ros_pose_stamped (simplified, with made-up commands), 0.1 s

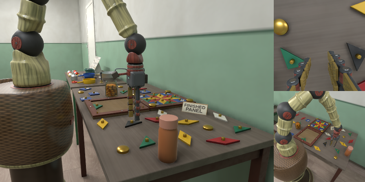R 507 -177 96, 0 1 -100, -23 97 1, 36. Base. Camera 465 -935 371, 6 97 -23, 100 -6 0
pose: {position: {x: 0.5067, y: -0.1775, z: 0.0964}, orientation: {x: 0.115, y: -0.993, z: -0.005, w: 0.002}}
gripper: {position: 0.0363}
base: {forward: 0.0000, left: 0.0000, turn_left: 0.000}

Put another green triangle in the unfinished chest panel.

pose: {position: {x: 0.5343, y: -0.2240, z: 0.0846}, orientation: {x: 0.115, y: -0.993, z: 0.000, w: 0.000}}
